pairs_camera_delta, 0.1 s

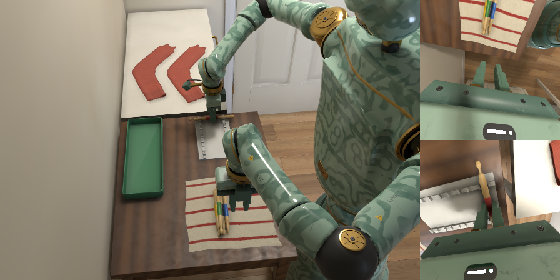R 9 -82 1455, 1 70 72, -11 -71 69, 11. L 69 154 972, 1 69 72, 100 -6 5, 20. Base. Camera 1006, -1 -70 -71

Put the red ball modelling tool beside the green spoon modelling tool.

R: position x=-1 y=-9 z=-10 grip=-4
